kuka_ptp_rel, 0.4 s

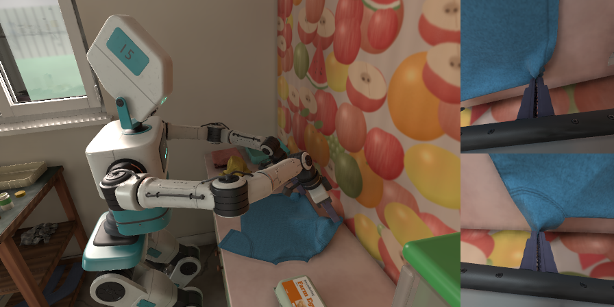R joints 95 29 -102 70 -108 64 -124, 699 -213 84, 50 -7 -86, 14 99 0, 3. L joints 77 9 -79 64 52 -70 48, 680 24 43, 51 -8 -86, 15 99 -1, 3. Torso joints 220. Base. Camera 279 -899 701, 10 90 -43, 99 -15 -8

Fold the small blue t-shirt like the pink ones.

R: PTP_REL {A1 -1.68, A2 -1.64, A3 -0.33, A4 -3.63, A5 0.36, A6 -1.34, A7 -1.82}
R: GRIP(1.8)
L: PTP_REL {A1 0.06, A2 -1.73, A3 0.03, A4 -3.47, A5 0.56, A6 0.35, A7 -1.85}
L: GRIP(1.6)
